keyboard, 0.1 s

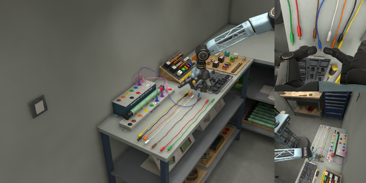R 337 1052 1672, -3 100 3, -87 -5 50, 18, tips 0 -22 158, 30 125 157, 0 19 160, -30 125 157. Base. Camera 1099, -4 52 85, 100 7 0

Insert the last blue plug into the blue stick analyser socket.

> f3 x1
